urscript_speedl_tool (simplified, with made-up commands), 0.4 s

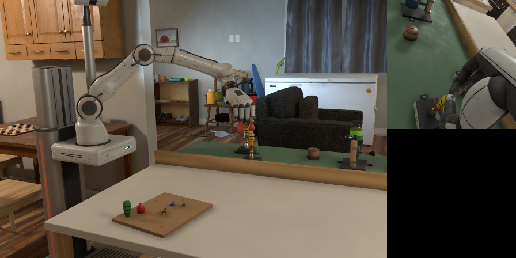R 246 394 1883, 8 100 3, 42 0 -91, 2, tips 25 48 154, 26 81 156, 9 63 94, -14 60 84, -31 57 76. Base. Camera 535, -1 21 98, 100 3 0

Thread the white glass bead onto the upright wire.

speedl(in_tool([-0.005, -0.001, -0.003, 0.00, 0.00, 0.00]), a=5)
rq_move(246)
set_thumb([0.000, -0.010, 0.003])
set_index([-0.001, 0.009, 0.003])
set_middle([0.000, 0.000, 0.000])
set_ring([0.000, 0.000, 0.000])
set_little([0.000, 0.000, 0.000])
set_base([0.000, 0.000, 0.000])
